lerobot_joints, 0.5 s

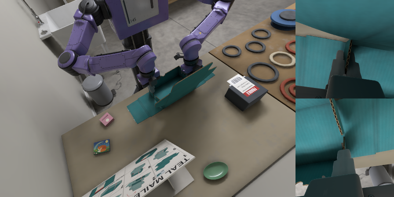R joints 69 45 106 107 -65 -117 95, 475 -153 82, 0 0 -100, 8 -100 0, 0. L joints 75 29 91 98 -86 -99 105, 521 65 40, 22 2 -98, 8 -100 0, 7. Torso joints 777. Base. Camera 890 -285 653, -55 13 -83, 44 88 -15
{"right_j1.pos": 68.8, "right_j2.pos": 44.5, "right_j3.pos": 106.0, "right_j4.pos": 107.5, "right_j5.pos": -65.1, "right_j6.pos": -116.6, "right_j7.pos": 94.6, "right_grip.pos": 0, "left_j1.pos": 75.3, "left_j2.pos": 29.1, "left_j3.pos": 91.1, "left_j4.pos": 97.5, "left_j5.pos": -85.5, "left_j6.pos": -98.8, "left_j7.pos": 105.1, "left_grip.pos": 7, "t1.pos": 776.9, "forward.pos": 0.0, "left.pos": 0.0, "turn_left.pos": 0.0}

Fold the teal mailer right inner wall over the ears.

{"right_j1.pos": 68.5, "right_j2.pos": 44.6, "right_j3.pos": 105.9, "right_j4.pos": 107.3, "right_j5.pos": -65.4, "right_j6.pos": -116.5, "right_j7.pos": 94.3, "right_grip.pos": 0, "left_j1.pos": 73.4, "left_j2.pos": 31.7, "left_j3.pos": 85.9, "left_j4.pos": 108.4, "left_j5.pos": -106.9, "left_j6.pos": -96.2, "left_j7.pos": 116.5, "left_grip.pos": 0, "t1.pos": 775.7, "forward.pos": 0.0, "left.pos": 0.0, "turn_left.pos": 0.0}
